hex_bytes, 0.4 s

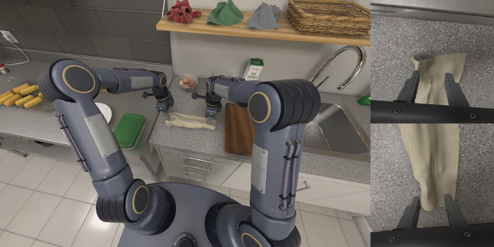R 128 571 449, 1 100 0, 19 0 98, 39. L -89 573 484, 15 99 -3, 19 0 98, 40. Base. Head 11 54. Camera 637, 0 81 59, 100 0 0

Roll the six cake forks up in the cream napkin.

6F18E87B2800800800B7B87C9387977F190D800B4B800800800800800
